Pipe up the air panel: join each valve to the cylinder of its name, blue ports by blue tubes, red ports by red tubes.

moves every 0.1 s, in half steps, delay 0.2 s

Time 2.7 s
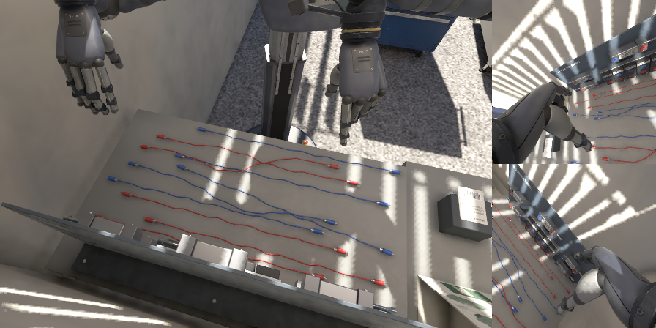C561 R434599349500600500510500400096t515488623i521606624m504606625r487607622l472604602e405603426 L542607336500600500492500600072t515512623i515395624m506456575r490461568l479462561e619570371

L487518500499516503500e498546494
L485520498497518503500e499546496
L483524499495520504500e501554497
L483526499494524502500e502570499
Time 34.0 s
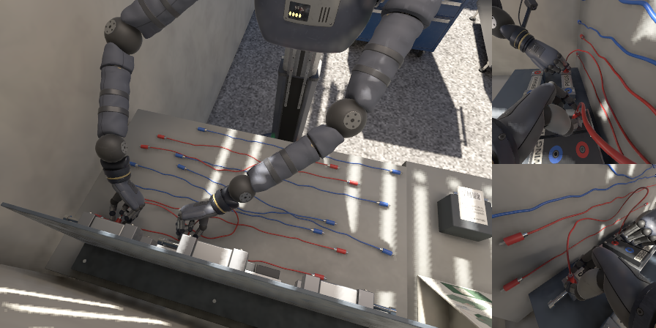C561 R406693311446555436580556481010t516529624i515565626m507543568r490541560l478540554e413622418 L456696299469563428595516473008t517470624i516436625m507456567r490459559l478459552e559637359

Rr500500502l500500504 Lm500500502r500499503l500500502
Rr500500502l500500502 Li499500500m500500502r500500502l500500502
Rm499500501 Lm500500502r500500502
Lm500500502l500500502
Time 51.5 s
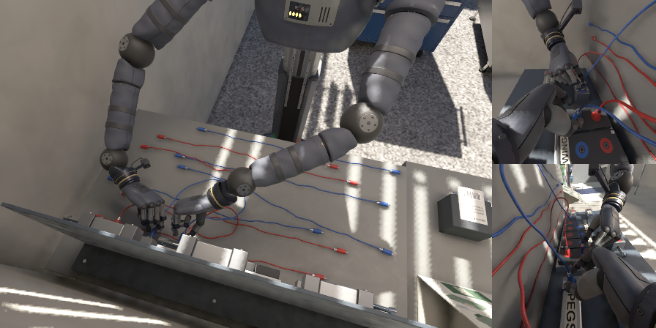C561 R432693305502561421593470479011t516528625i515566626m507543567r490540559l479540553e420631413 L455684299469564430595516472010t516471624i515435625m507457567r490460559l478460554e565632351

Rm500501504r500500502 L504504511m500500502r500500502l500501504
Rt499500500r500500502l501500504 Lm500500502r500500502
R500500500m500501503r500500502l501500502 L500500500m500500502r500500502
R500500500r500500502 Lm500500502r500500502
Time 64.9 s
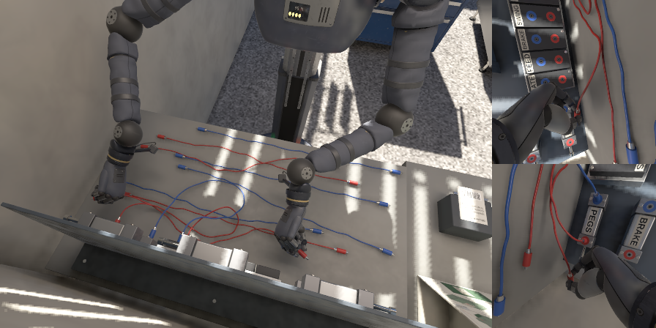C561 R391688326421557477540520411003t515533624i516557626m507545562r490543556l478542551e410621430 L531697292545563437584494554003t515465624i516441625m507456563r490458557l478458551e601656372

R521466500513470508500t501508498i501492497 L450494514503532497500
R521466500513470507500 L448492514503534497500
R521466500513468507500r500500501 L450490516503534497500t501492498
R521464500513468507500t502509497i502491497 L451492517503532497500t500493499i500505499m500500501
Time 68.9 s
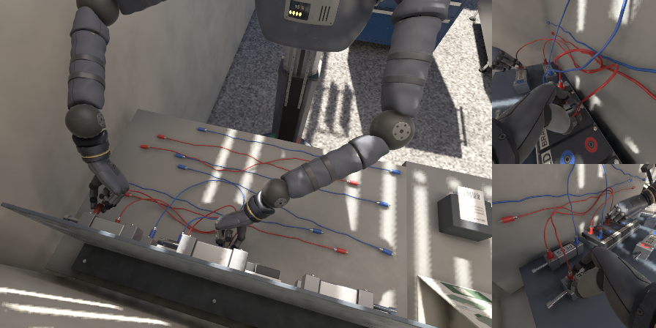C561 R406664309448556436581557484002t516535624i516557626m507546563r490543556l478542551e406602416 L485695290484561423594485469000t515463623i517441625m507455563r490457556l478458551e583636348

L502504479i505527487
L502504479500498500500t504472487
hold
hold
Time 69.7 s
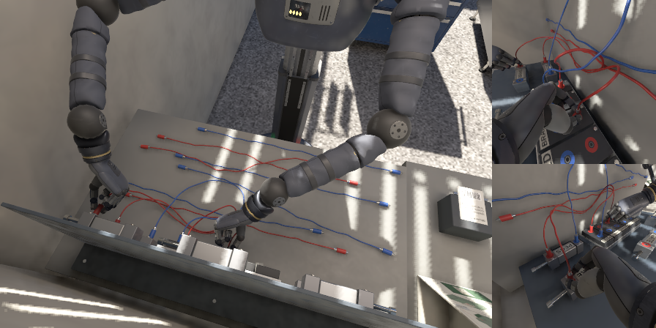C561 R406664309448556435581557484001t517535624i516557626m507546563r490543556l478542551e406601416 L484695290485561422594486470000t516463623i517442625m507455563r490457556l478458551e582636348

Rt500498500i500503500 L502500499t501502500i501497500
Rt500497500i500504500 Lt501503500i500497500
R501500502t500496500i500506500m500500502r500499502l500499501 L501500502
R501502510498502501500t499496500i499505499m500498506r500498506l501497503 L498504507502498499500
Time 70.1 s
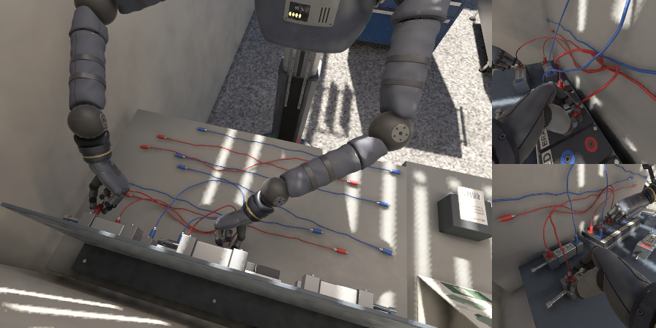C561 R406664309448556435581557484006t517532624i516560626m507546563r490543556l478542551e405601417 L485695290485561423594486470005t515466624i517438625m507455563r490457556l478458551e584637349

R501504516496504501500t499499500i499502499m500499504r500499504l500499504 L500506513504494499500t500503500m500501504r500501502l500501501
R503504522496504501500m500499506r500497504l500499503 L501506516504492499500t499503500i499499500m500501506r500501504l501502505
R505504522496502501500t499500500m500501504r500498504l500501504 L501506516502492499500m499500506
R504504513r500499504 L501504510i499499500m499501506r500501507l501501502
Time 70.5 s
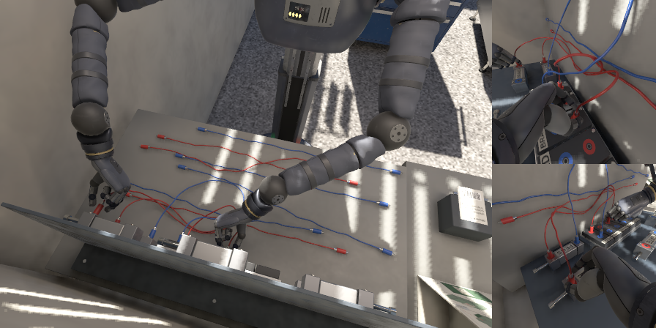C561 R407664311447554435580557481011t516529624i515565625m507544567r490542561l478540554e405601419 L485696292487563423595486472008t516469624i517437625m507455565r490458557l478459551e583638350

Rm500500502r500500502 Li499499500m500501505l501502503
Rm499500502r500500502l501499502 L502500499r500501504
Rr500500501l501499502 L502502499m500500502
Rm500500502 Lm500500502r500500501l500500501
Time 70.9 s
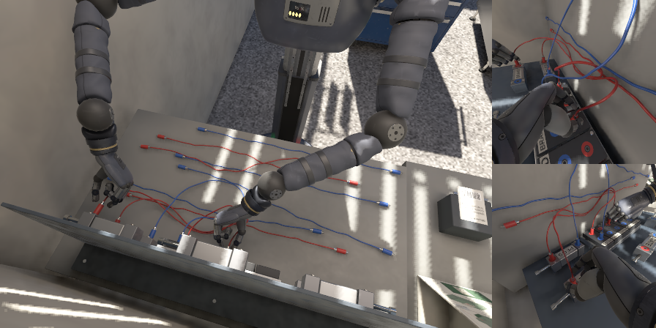C561 R407665314446553435580557480011t515529624i515565625m507544572r490540565l478540558e404600422 L485697294489563423596486475010t515471624i515435625m507457573r490459565l479462557e583641352

Lr500500501l500499501
hold
Ll500499501
Rt500503500i500497500 L500500500502500499500t500497500i500504500l500500501
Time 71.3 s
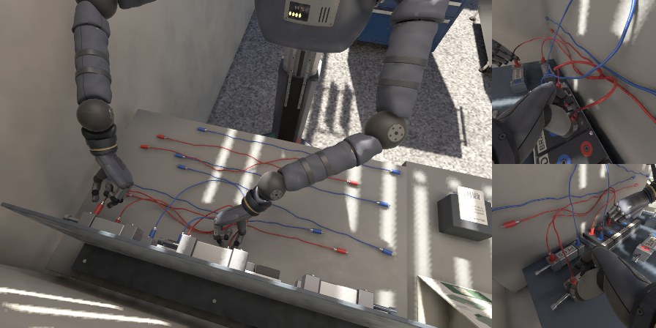C561 R407665314446553435580557480011t515529624i515565625m507544574r490540566l479539559e404600422 L485697294489563423596486475010t515471624i515435625m507457574r490460566l479461558e583641352

R502498499499502498500t500504500 L502496499502498499500t500496500i500505500
R503496497i500496500 L501492497i501505500
R504496499t499503500i500496500 L502494499t500497500i501505500
Rt499503500i500496500 L502496499499500498500t500497500i501505500
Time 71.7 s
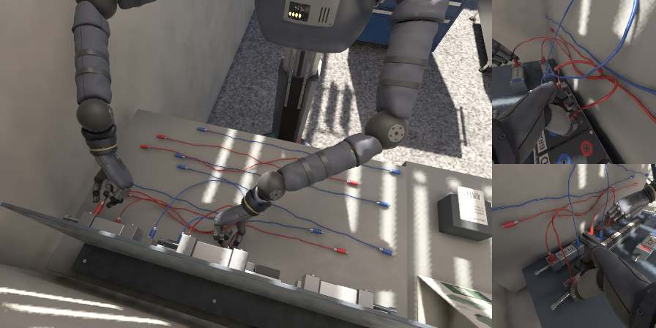C561 R407665313446553435580556479006t515532624i515562625m507544574r490540566l479539559e404600422 L485696294490564424596486475004t515468624i516440626m507457574r490460566l478461559e583641352

Rt500503500i501496500m500499501 Lt500497500i500505500
Rt500503500i500496500 Lt499497500i500505500
Rt500503500i500496500 Lt500496500i500502500
R499500498t500504500i500496500 L499500498t500498500i500504499
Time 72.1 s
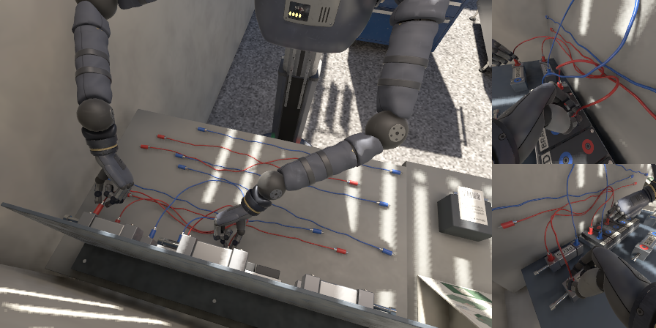C561 R408665313446553435580556479000t515535624i516557625m507543574r490540566l479539559e404600422 L485696294491564424596485475000t515465624i516444626m507457574r490460566l478461559e583640352

R498500492502498499500t500502499i500497499m500500499 L501502491500504500500t501494498i501507497m500500498r500500498l501499499
R498500486502494499500t501506498i501493497m500500497r500501498l500500498 L502502485502506499500t501493498i502509497m500500497r500500497l501499497
R497498484502494499500t500507497i501492496r500500497 L501502483502506499500t501491497i502510497m500500497
R497496482502494499500m500500497r500500497l501500497 L499502484500506500500m500500497r500500497l501500498
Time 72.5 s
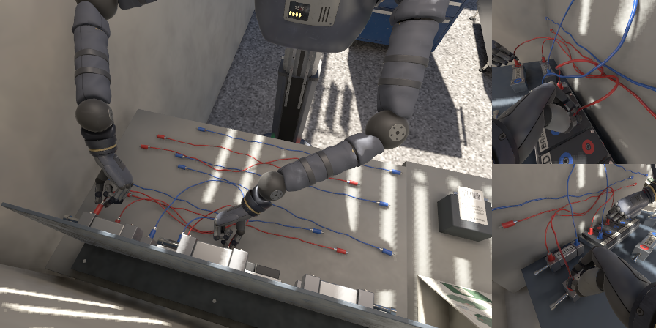C561 R407665313447554435581556481000t516536624i516555625m507543573r490540566l479539559e405601421 L485696293489564424595485473000t516464624i516446625m507457573r490460564l479461558e583639350

R495496483502496499500t499507498i501492498m500500497r500500497 L498502482500504500500m500500497r500500497l501500498
R494498481502496499500m500500497r500500497l501500498 L498502480500504500500m500500497l500500498
Rm500500497r500500497l500500498 Lm500500497r500500497l500500498
hold
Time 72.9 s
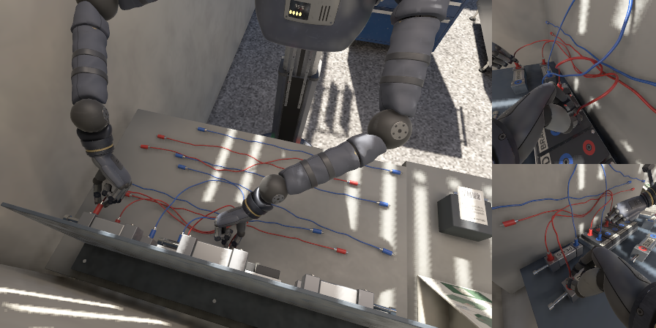C561 R407664313449556434581556484000t517537624i516556625m507543570r491540562l479539556e405600420 L485696293486565425594485470000t517464624i517447626m507457569r490460561l479460555e583637349

Rm500500497r500500497l500500498 Lm500500497r500499497l500499498
hold
Rm500500497r499501498l500501498 Lm500500497r500499498l500499498
hold
Rm500501498r500501499l500501499
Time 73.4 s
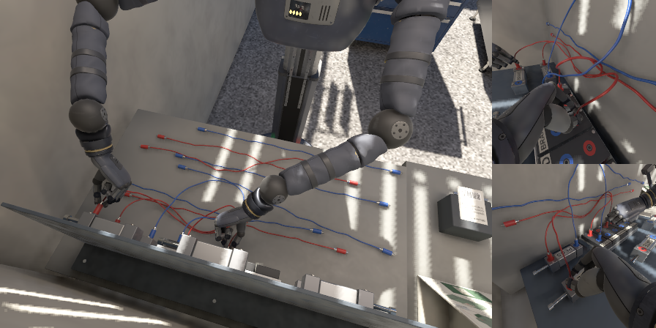C561 R407664313450556434582556486000t517537624i516555625m507544566r491540559l479540553e405601419 L485696293486565425594485469000t518464624i517446626m507457565r490459558l478460553e583636348

Lm500499499r499499499l500499499
Rm500501498r500501499l500501499
R492502480 L497502478500500500500
R488502476500498500500 L495502477500502500500
R489502470502494499500r499501499 L497504470500506500500
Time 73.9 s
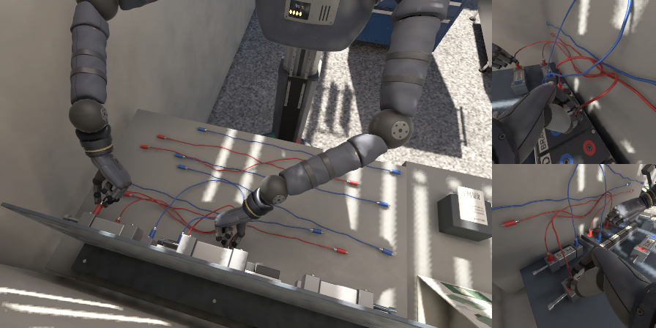C561 R407664313450556434582556486000t518537624i516555625m507545563r490541557l478542551e405601419 L485696293486565425594485469000t518464624i517446626m507456563r490458556l478458551e583636348

R488500462504492499500 L502506460502510499500
R488498456504490499500 L503504455502510499500
R489498453504492499500 L505504455500508500500
R489500457t497506498i501493497m500500501r500501500 L505504455498504501500
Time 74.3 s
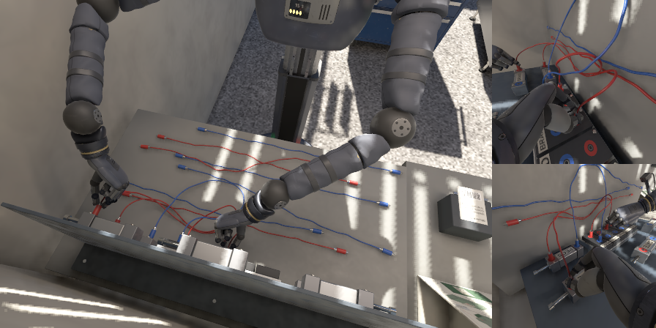C561 R406664311454560434583556492000t519537624i516555626m507545563r490542556l478542551e406601416 L484696291481566428591485462000t519463624i517446626m507456563r490458556l478458551e581630344

hold
R489504459 L503506457
R491504459i501492498m500500501r500500501l500499501
R491504459496498501500
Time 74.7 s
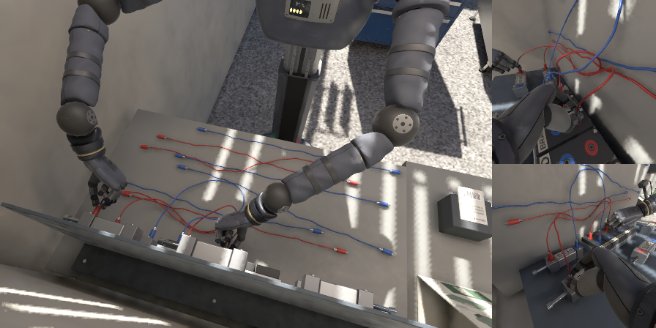C561 R406664311455561435583556494000t520538623i516557625m507545563r490543556l478542551e406601415 L484696291479566428590485460000t520462623i517444627m507456563r490458556l478458551e581628343

hold
hold
R498502488498500501500t497503499i500494498m500500501r500500501 L504504486500498500500m500499500r500499500
R504500511500502500500t499501500i500498500r500500501 L504500511502500499500t496498499i500507497m500500502r500500501l500501501
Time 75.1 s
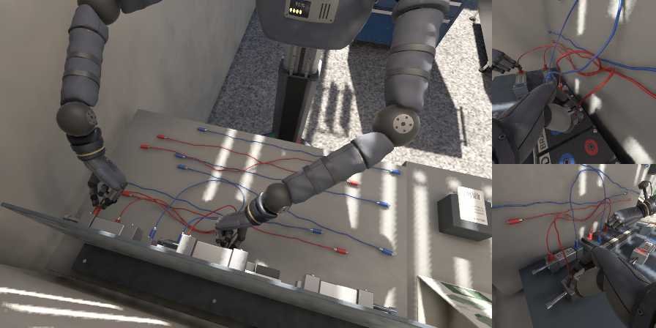C561 R406663311455561434583556495000t520538623i517557626m507545564r490542557l478541552e406601415 L484696291479566428590486460000t520461623i517444627m507456563r490458556l478458551e581628342

R505500515t501499500i500501500m500500499r500500499 L503500516t496505500i499499498m500501507r500501503l501502505
R506492519t501499500i500503500m500500499r500500499 L505494517t497509501i498492499m500501507r500502508l501503506
R509476537t501498500i500504500 L508478533t498509501i499491499r500501505l501502507
R509462554497502499500t501497500i500505500 L511462549t499506501i499493500m500500502
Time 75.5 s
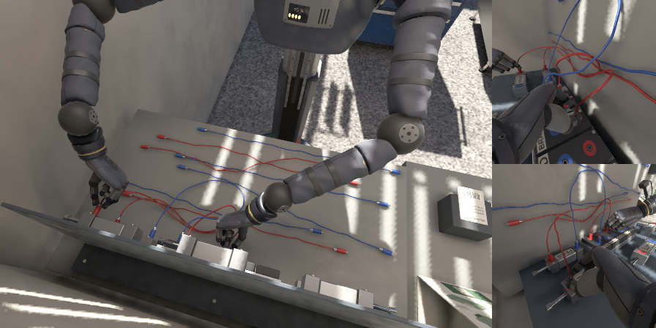C561 R407663312455561435583556495001t520536624i517558626m507545564r490542557l478541552e405600419 L485696293479567429590486460002t516466624i516441625m507456569r490459560l478461555e586631343

R505462557495512497500t498495500i499506500m500501503r500499504l501499503 L523462552500490500500t500502500i500497500m500500502r500500502
R499472551492522496500t497496501m500499507l501499504 L535470544498478501500
R492486536490530495500t496496501m499499505l500499503 L542484527497470503500i500501500m499500502r500500502
R489500524487532493500r500500502l500500502 L545498509497466503500m499500502r500500502
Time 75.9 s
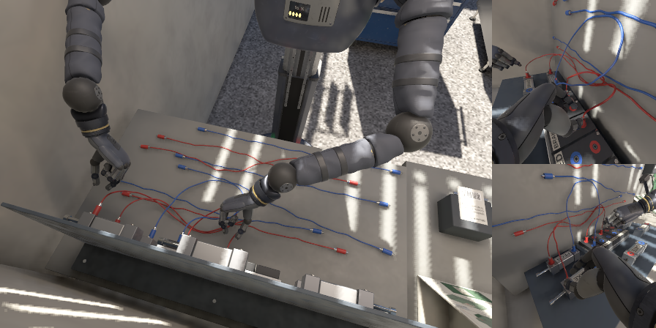C561 R408656325450559437583554485008t518532624i516564626m507545567r490541560l478540555e402594432 L490688303484567427593486467011t515471624i515435625m507456572r490459564l479461559e595637348

R486508517487532493500t498499500m500500502r500500502l500500502 L547506502497464503500
R486510515487534493500m500500502r500500502 L545506503497464503500m500500502
R485510517487534493500m500500502r500500502l501500502 L543506503498466501500m500500501
R485512519487534493500m500500502r500500502 L541506504498466501500
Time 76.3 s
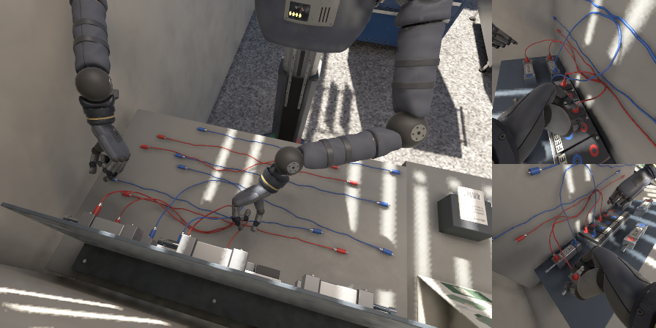C561 R405656329440557444579549464010t516529625i516565626m506544570r490541563l478539557e402593437 L499688305500565424599488489010t515471624i515435625m506456573r490460566l479461559e599645356

R485514517487534493500m500500502l501500502 L543504503497466503500
R485518517487534492500m500500502r500499501 L543504503497464503500e504522534
R483522518487534493500r500499501 L543506503496464501500
R483528518487534493500i499500500r500499501 L541506504496466501500
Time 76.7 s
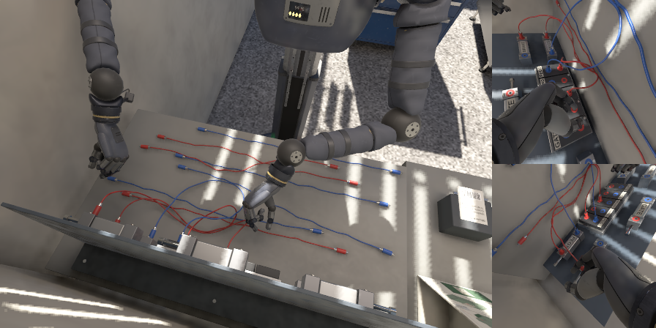C561 R401659333430555455570541441010t515529624i516565626m506544573r490541565l479539559e402594440 L509689305518565426598490514010t515471624i515435625m506457574r490460566l479461559e601652364

R485534517487534493500 L543506503496466501500
R485538517486534494500 L543506503497466503500
R484540516486534494500e501514491 L542506501499466503500
R482542516487534493500e503518489 L542506501498466501500
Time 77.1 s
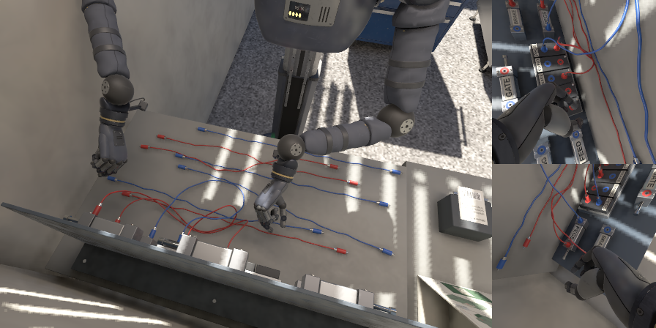C561 R397666338423555469554531422010t515529624i515565626m506544574r490540566l479539560e402596441 L520690306536563431591492540010t515471624i515435625m506457574r490460566l479461559e601656371

R482540516486534494500 L542506501498464501500
R483544518487534493500 L542506501497464503500
R483542518487532493500 L542504501497466503500
R483542518487532493500 L544504501496466501500
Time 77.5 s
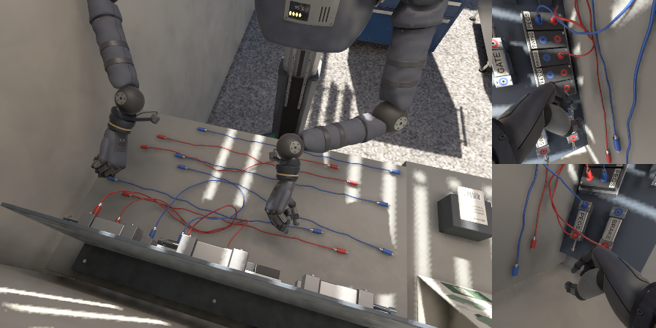C561 R392676343419557485531519407010t515529624i515565626m506544574r490540566l479539560e403602438 L531692307553564444576495565010t515471624i515435625m506457574r490460566l479461559e599659378

R483542518487534493500 L546506500498466501500
R484542516487534493500 L544506501499466503500
R482540516487534493500 L544504501497466503500
R483542518488532495500 L542506501498466501500e492502502
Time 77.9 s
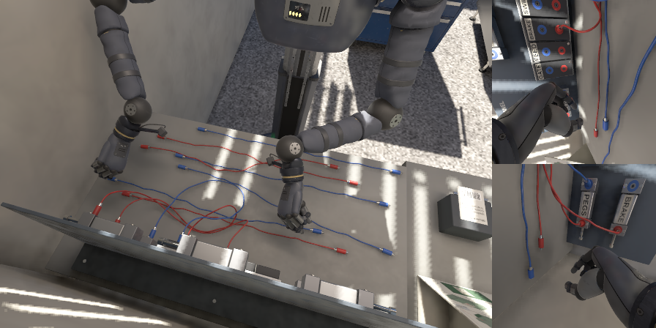C561 R389684347420560498510510401010t515529624i515565626m506544574r490540566l479539560e405607436 L540693307563564456560497580010t515471624i515435625m506457574r490460566l479461559e597660380

R484546516490528495500 L538514501498470501500
R487550512492522496500 L529524499498476501500
R492548507495514497500 L519536500498486501500
R499544503497506499500 L508538500500494500500
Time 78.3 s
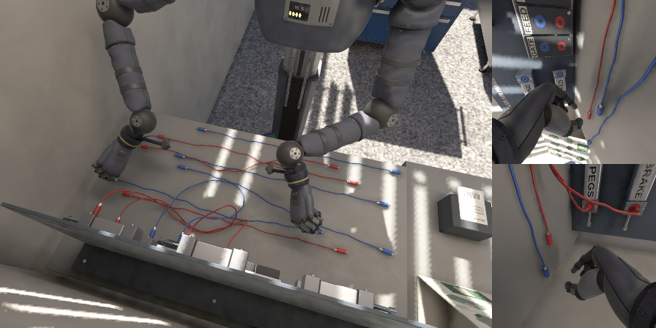C561 R385694350424564510488502401010t515529624i515565626m506544574r490540566l479539560e407614434 L549695308571564470540499592010t515471624i515435625m506457574r490460566l479461559e596661382

R500526500 L503524501
hold
R501500502
L500500500
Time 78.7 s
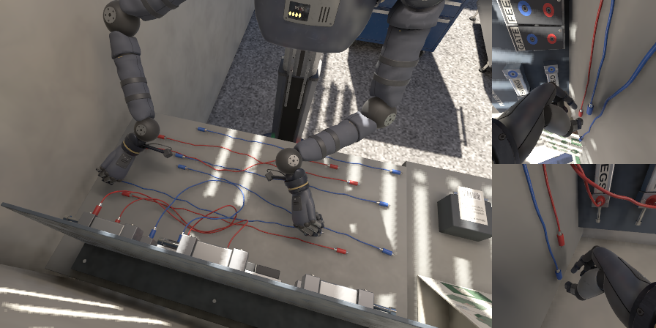C561 R385702351425565513483500401010t515529624i515565626m506544574r490540566l479539560e410620431 L550701308572564474535499594010t515471624i515435625m506457574r490460566l479461559e594662383

hold
hold
R500520500500498500500e503506491 L499520498498496501500
R499538498501496502500 L499538498499492503500
R499538498501496502500 L497540499499494503500
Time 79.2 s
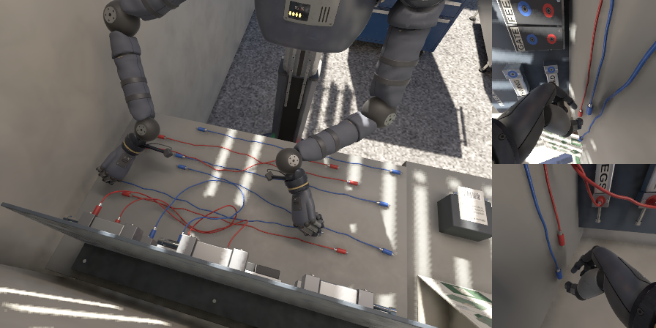C561 R385702351425565513484500401010t515529624i515565626m506544574r490540566l479539560e410620432 L550702308572564473535499594010t515471624i515435625m506457574r490460566l479461559e594662383

R500530500 L499530498
R500516500 L500518500
hold
hold
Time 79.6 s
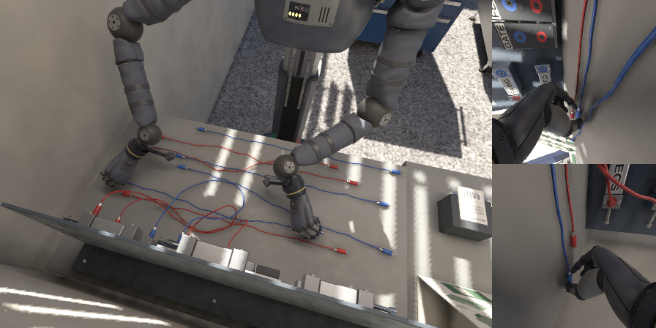C561 R384709351424564511486500401010t515529624i515565626m506544574r490540566l479539560e412624429 L550709308572564476531500595010t514471624i515435625m506457574r490460566l479461559e591662383

R502502499t501499500 Lt503500501
Ri500499499
Lt504500500
Rt501499500
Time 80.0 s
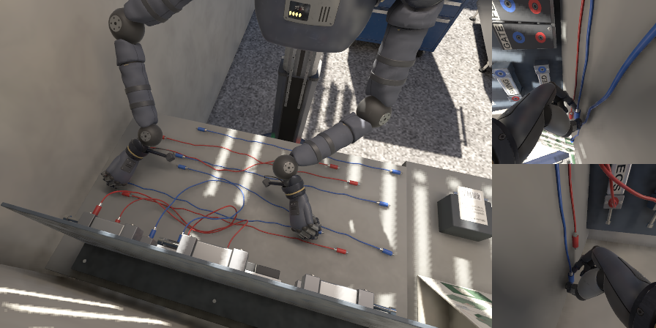C561 R385710351424564511486500401011t514529624i515565626m506544574r490540566l479539560e412624429 L550709308572565475532501595010t513471624i515435625m506457574r490460566l479461559e591662383

Ri500499500 Lt505501500i499500500
Rt501504500i500497500 Lt504496500i500504500
Lt502496500
Rt501505500i501496500 Lt502495500i500505500
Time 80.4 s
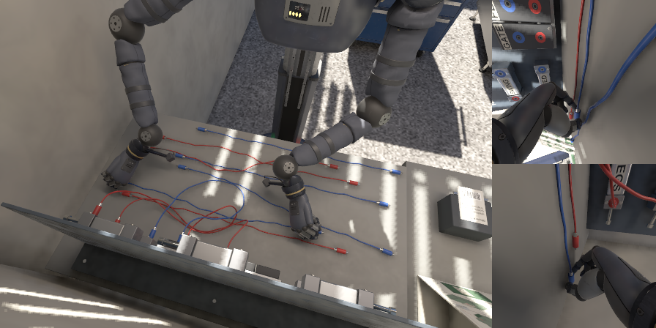C561 R385710351424564511486500401010t514529624i515565625m506544574r490540566l479539560e412624429 L550709308572565475532501595010t513471624i515436625m506457574r490460566l479461559e591662383

Rt501505500i501495500 Lt502495500i500505500
Lt503495500i501505500
Rt501504500i501494500 Lt503495500i501506500
Rt501500500i501493500 Lt502494500i501507500
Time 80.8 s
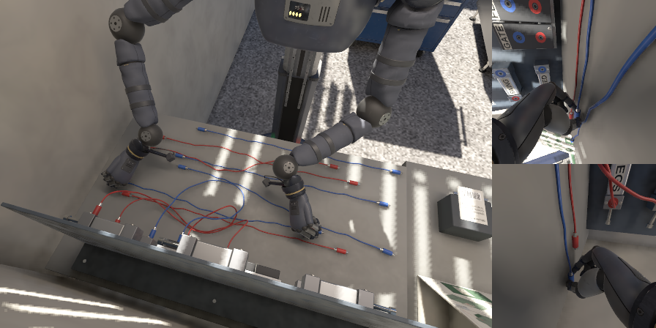C561 R385710351424564511486500401004t515535624i515562626m506544574r490540566l479539560e412624429 L550709308572565475532501595005t513468625i515440626m506457574r490460566l479461559e591662383

Rt501506498i501493498 Lt503492498i502509497m500500499r500500499
Rt501512496i502487495m500500497r500500497l500500497 Lt504484495i503517494m500500497r500500497l500499498
Rt502518493i503483492 Lt504478493i504523491l501500497
Ri503483493m500500497r500500497l501500497 Lm500500497r500500497l501499497
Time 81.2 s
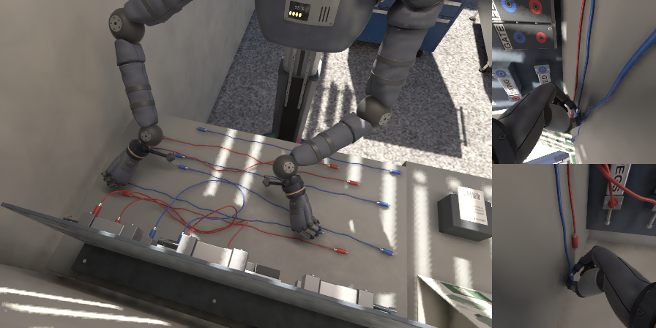C561 R385709351424564511486500401002t515536624i515560626m506544573r490540565l479539559e412624429 L550709308572565475532501595002t513466625i516442626m506456573r490460565l479461559e591662383

Rt502517494i503483494m500500497r500500497l501501498 Lt504479493m500500497r500500497l501499497
Rm500500497l501501498 Lm500500497
Rm500500497r500500497l500500498 Lm500500497r500500497l500500498
Rm500500497l500500498 Lm500500497l500500498
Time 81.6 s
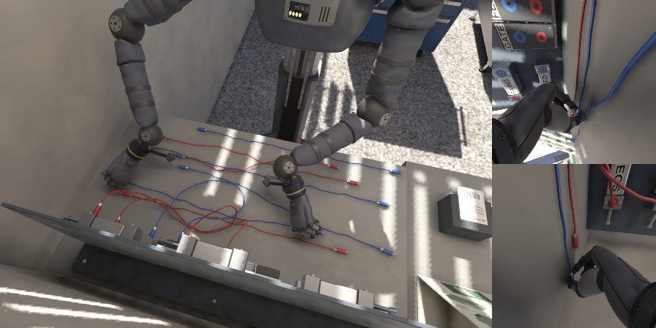C561 R385710351424564511486500401000t515537624i516560626m506544569r490540561l479540555e412624429 L550709308572564475532501595001t513465625i517443627m506456569r490459561l479460555e591662383

R500500500500498500500i503482493m500500497r500501497l500500498 L501502502m500500497r500499497l500500498
R500482500500496500500 L501486502502504499500
R500460500503492501500t501514496i502485495m500500497r500501498l500501498 L501466502502508499500m500500497r500499498l500499498
R503440497505482503500t501509498i502490497 L496450501502518499500t504482494i502519493m500499498r500499498
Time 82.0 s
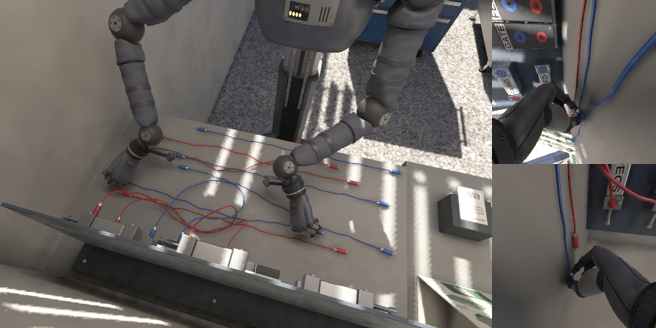C561 R385709351424564510487500401000t515536624i516560625m507544566r490541558l479540553e412623430 L550708308572564475533501595001t512465625i517443627m506456566r490459558l479460553e592662384

R511430496508474504500t500507498i501492498m500501498r500501499 L490450503500526500500t504487496i501513495m500499498
R524418488510470505500t501509497i502491497l500501499 L474462504501532502500t504489497i500512496r500499499l500499500
R538412480510468505500t501508497i501492497r499502499 L458474501502534499500t504488497
R542410474510466505500t501510497i501490497 L449480497502536499500
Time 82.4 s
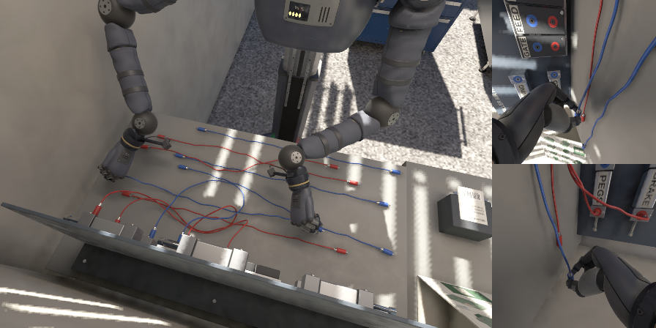C561 R387694349421561500504505400002t515536624i516560626m507545563r490542557l478541551e407613435 L547698308566565463549500587002t513466625i517443627m506455563r490458556l478459551e598662383

R542410472510466505500t501512496i501489496 L447482498501536502500i502512496e513492481
R542408474510468505500t502514496i502487496 L449482499501536502500e514490479
R543412476510468505500t501508498i501492498 L452482500500536500500e510490480
R545426475510466505500 L452482500500536500500t502487496e509490481
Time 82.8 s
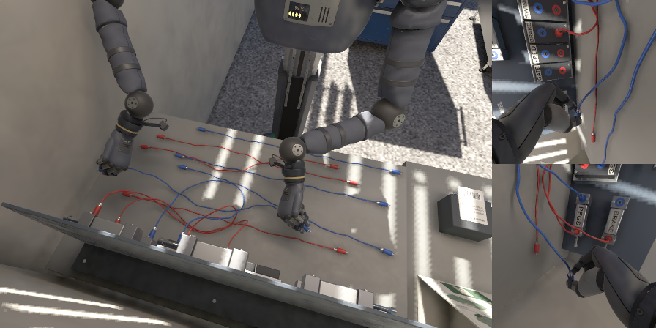C561 R397674343421559484529513405002t515536624i516560625m507545563r490543556l478542551e403602439 L535694307554565447570500571002t513466625i516443627m506455563r490458556l478458551e601660380

R544442474510466505500t501509497i501491497 L449482499501534502500m500500501e507488477
R542460474510466505500t501508497 L449484497503534501500e506488473
R542474472510466505500 L449482497503536501500
R542484474510466505500t502510497i502490497 L449482499503536501500
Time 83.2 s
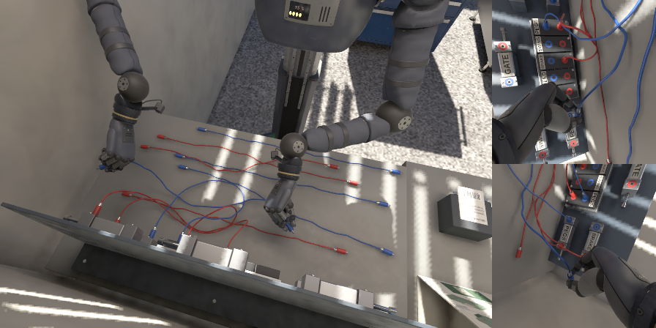C561 R405661338423557471548520415002t515536624i516560626m507545563r490543556l478542551e402597440 L525691307540565436585500553002t513466625i516443627m506455563r490458556l478458551e602658376

R544488474510466505500t501509498i501492498 L451480497501536502500t503487496i502513496
R544492474510466505500 L453482496500536500500t503488497i502512496m500500499
R542494472510466505500t501509497i501491497 L453482496502534499500t503487497i502513496
R542498472510466505500t501508497i501491497 L451482497503534501500t503485496i503515495
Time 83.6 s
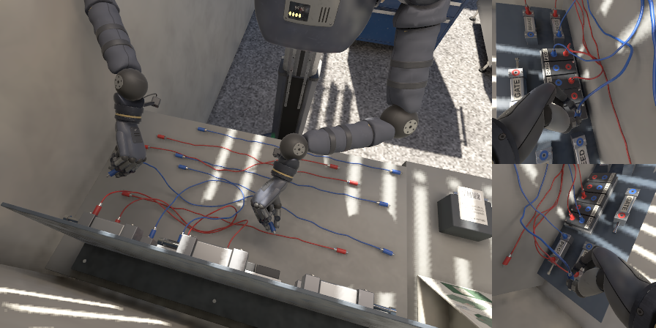C561 R415658332430557456567529431002t515536624i516560626m507545563r490543556l478542551e402597438 L513687306522566428596500529002t513466625i516443627m506455564r490458556l478458551e602655370

R542500474510466505500t502509497e501498470 L449482497503536501500t502486496i502513496
R544502474510466505500t501508498i501492498e502496466 L451484497501536502500t503485495i502514495
R542502472510468505500t502509497 L450482495501536502500t503483494i502516494
R541504470510468505500t501508498 L451484492502536499500t504482494i503518493
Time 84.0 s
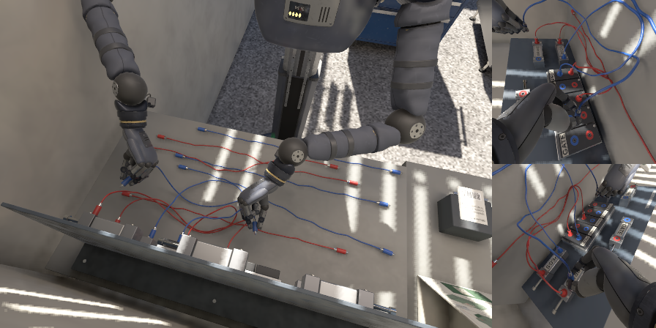C561 R424657325441558444580536453002t515536624i516560626m507545563r490543556l478542551e402597432 L501683305503567425600499503002t512466625i516443627m506455563r490458556l478458551e602649361

R537506465509468503500 L452488486502534499500t504480493i503519492
R525516452508474504500 L455500470503526501500t504478493i503520492
R511522442505482503500 L463512455503518501500
R500524446503490501500 L474518451501510502500
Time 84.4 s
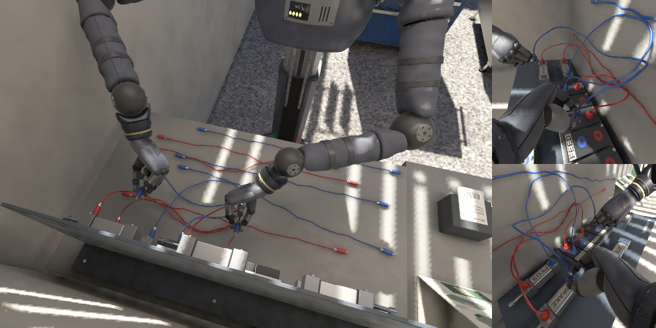C561 R433659318453561436588541475002t515536624i515560626m507545563r490543556l478542551e404598424 L490680303484567428597499478002t512466625i516444626m506455563r490458556l478458551e598640351

R495520458 L486518461
R497510478500498500500 L495510478500502500500t505481494i503518493l500500499
Lt505486496i502513496r499499499
Lt505488497i502511497r499499500
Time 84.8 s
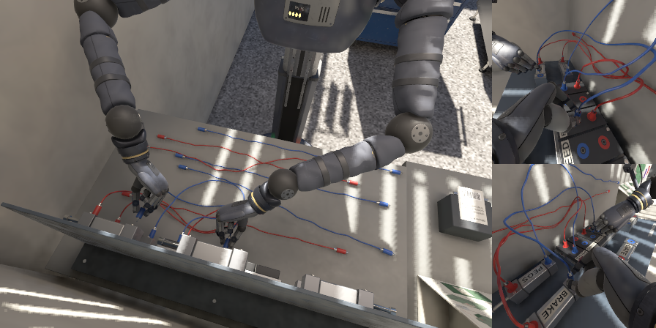C561 R433664306457562434589543482002t515536624i515560626m507545563r490543556l478542551e407601412 L485684293479567429596500471001t511466625i516444626m506455563r490458556l478458551e591632344

Ll501500501
Lt503488497i502512496r500500501
L500502500m500500501
hold
